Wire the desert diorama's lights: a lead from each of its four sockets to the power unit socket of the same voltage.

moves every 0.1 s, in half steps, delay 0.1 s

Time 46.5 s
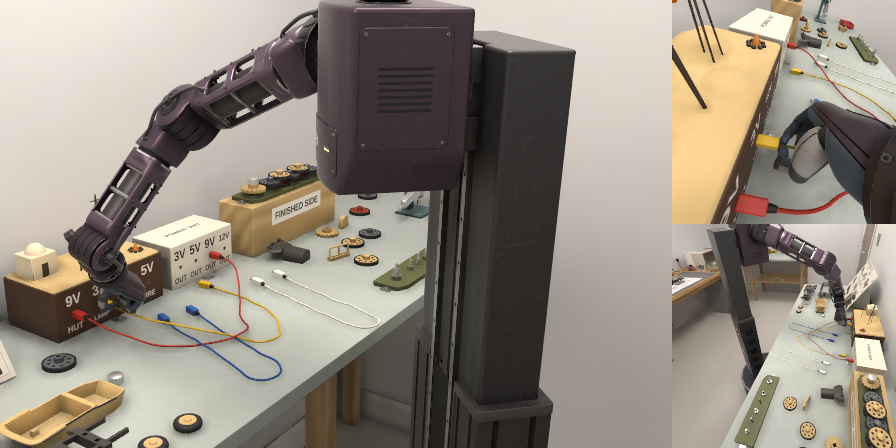C519 R402656585459589522570515570000t513530590i516545592m506538554r491536548l482535544e442564575

Rt502492501i498511500r500499504
R501496499t503493502i499506501l500500501
R503490497t504494502m500500502r500500502l500500501
R506480494i500499500l500500501
R516460496t500501500r500500502l500500501
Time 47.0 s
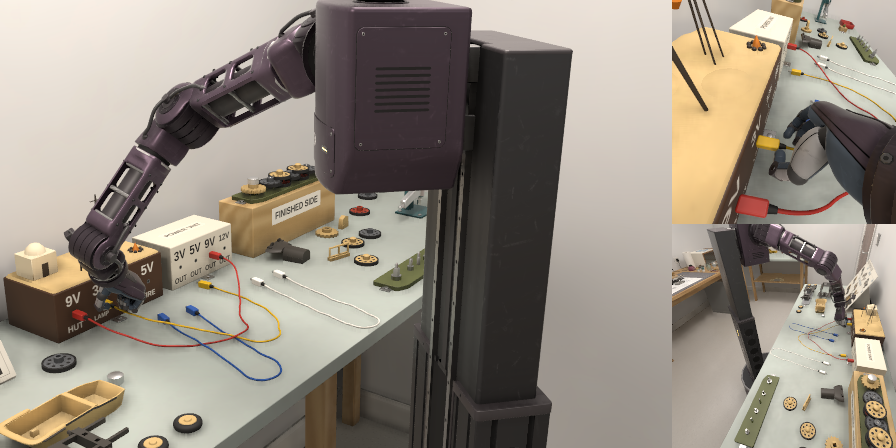C519 R402655585459589522570515570012t515522591i514556592m505538561r491535553l482534548e442563577

R525444500501500499500l500500501e501448535
R542438520501496496500m500499501e512440552
R559446543503494494500r500500501l501500501e529444564
R578466572503490492500
R589482589504488493500m500500501r500499501
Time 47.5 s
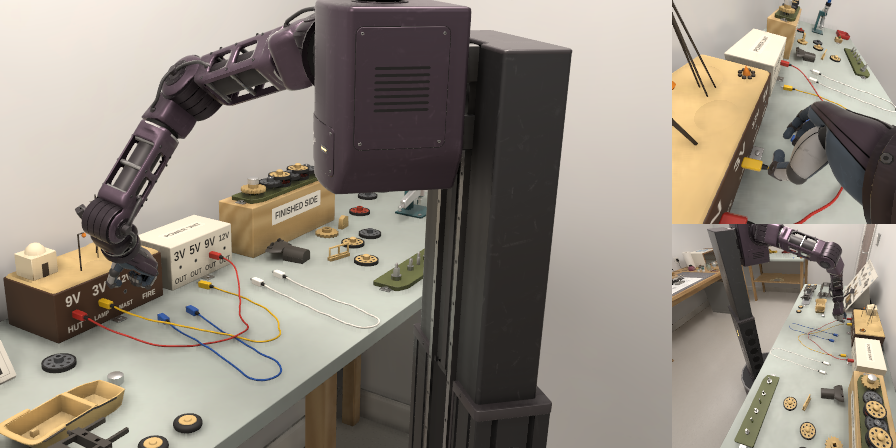C519 R411643590461589522568512572010t515524591i514555591m505536562r491535555l482534549e448551590

R596494596503488492500l500499501
R601498597506488492500
R599502599506486492500
R596506596506486492500
R584522583506488492500e553500529
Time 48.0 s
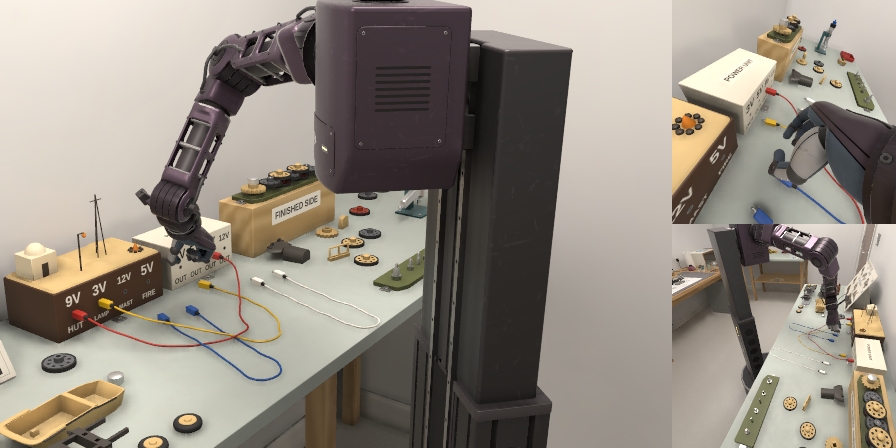C519 R437642616465591521559504580009t515524591i514555591m505536562r491534556l482533550e466545606

R570540569504492493500e532516513
R546546544504494496500
R525540526
R511524509501498499500
R504510501
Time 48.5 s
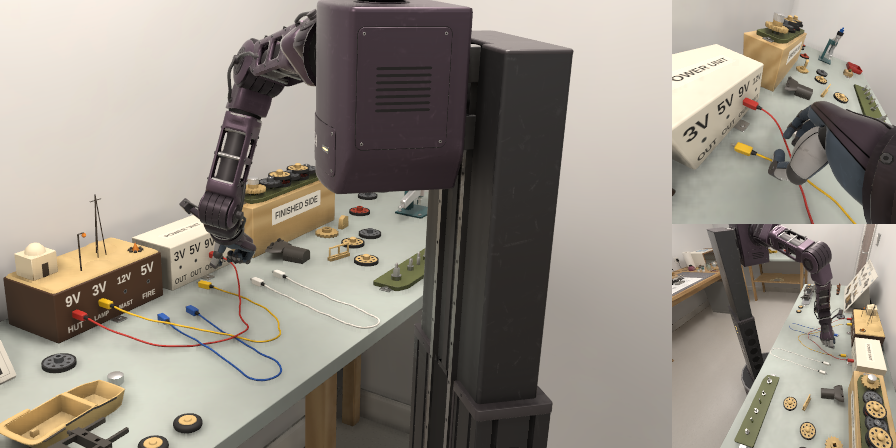C519 R448651627467592522555500583009t515524591i514555591m505536562r491534556l482533550e469550606

hold
hold
hold
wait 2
R491510503
R481524510500502500500
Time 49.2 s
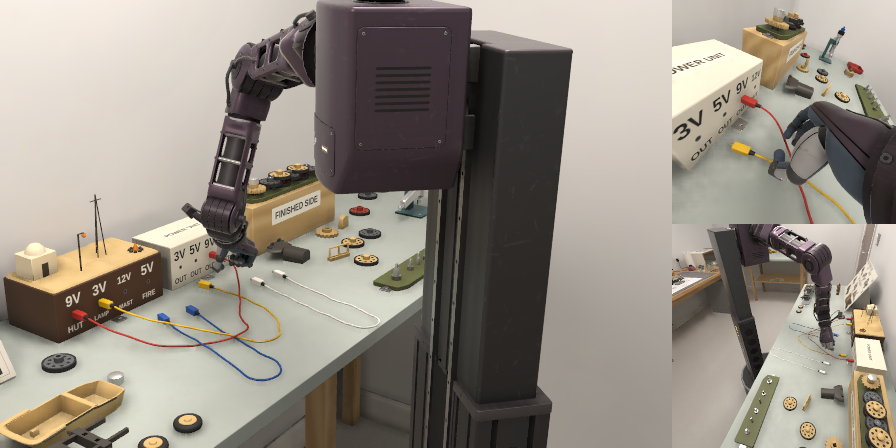C519 R448652627467592522555500583009t515524591i514555591m505536562r491534556l482533550e468550606

R469540517
R463550519500504500500
R469550517
R481544510
R493530504
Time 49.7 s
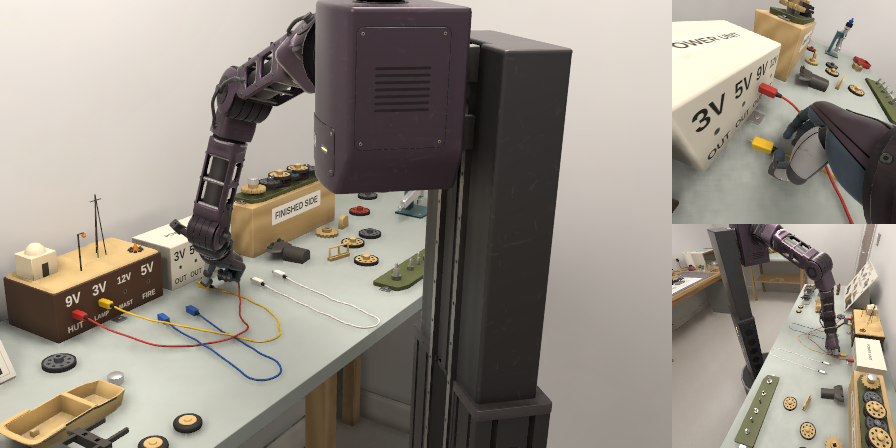C519 R440663631468592522557500582009t515524591i514555591m505536562r491534556l482533550e462561598

R499520499
R501510499
hold
Rt499500500
Ri500500501
Rt498500500
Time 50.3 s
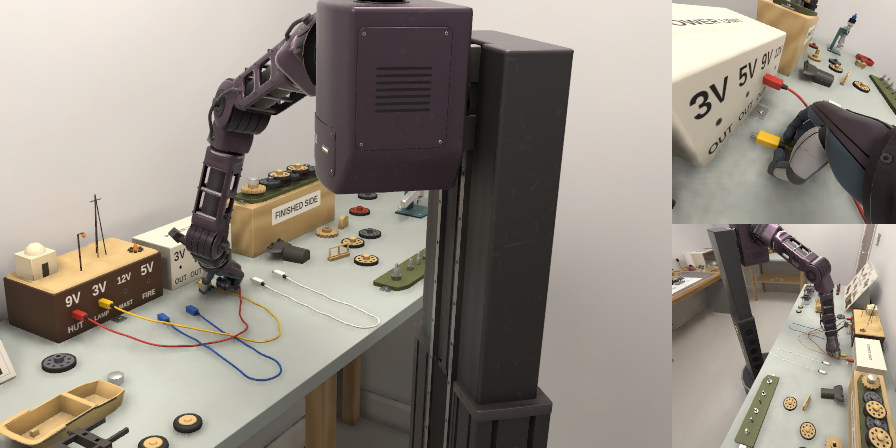C519 R440666632468592522557500582009t515524590i515554591m505536562r491534556l482533550e462564596

Rt498500501
hold
Rt498500501
Ri499501501
Rt499505501i500496501
hold
Rt499504500i500495500
Rt499502500i500495500
Ri500495500
Rt499497500
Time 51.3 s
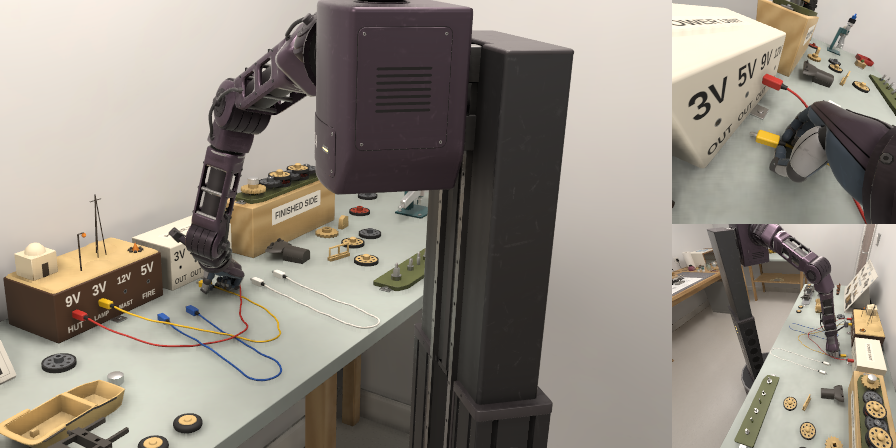C519 R440666632468592522557500582002t515528590i515549591m505536562r491534556l482533550e462564597

Ri500496500
Rt499500500i500499500
Rt500506498i501496498m500500498r500500498l501500498
Rt500510497i501493496m500500497
R497500497t501510496i502492495r500500497
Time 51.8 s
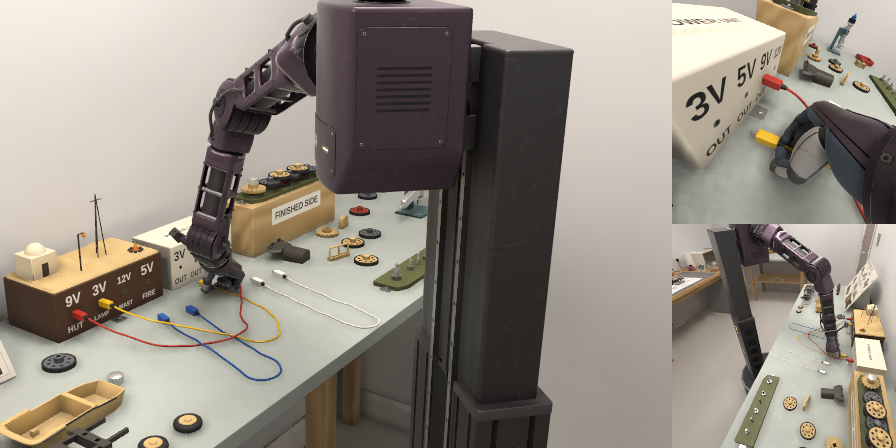C519 R440666632468592522557500582000t515529589i516545590m505536561r491534555l482533549e462564596

R499494499m500500497l501500498
R499482496499502501500t500508497i501492496r500500498
R500466492496502501500t500505498i500495498m500500497r500500498l501500498
R500456480493504504500t500503499i498497499r500500498l500500498
R498452469487506507500m500500497r500500498
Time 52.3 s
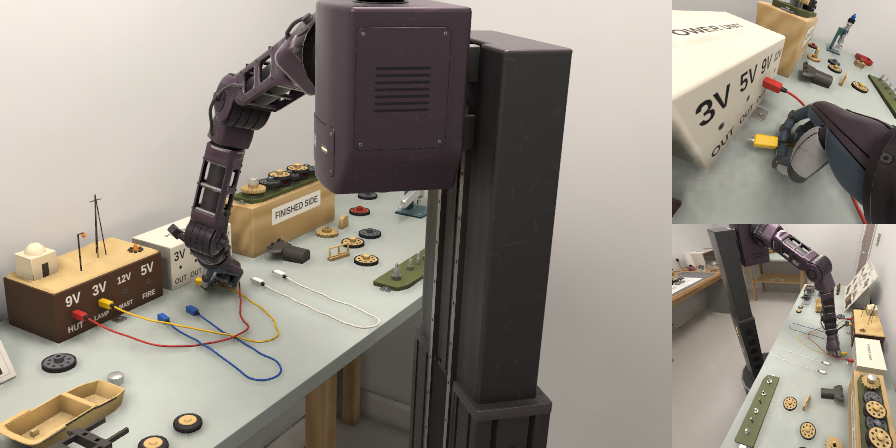C519 R440662631467592521558502582000t514531589i518544591m505537557r492533552l483533547e463558600

R496462465484508510500t501504499i499496498r500500498l500500498
R496476470486506508500t501506498i501495497m500500498r500500498l500501498
R497490477491504506500t501505498i501495498m500501498r500501498
Ri501496498
Rl500501499
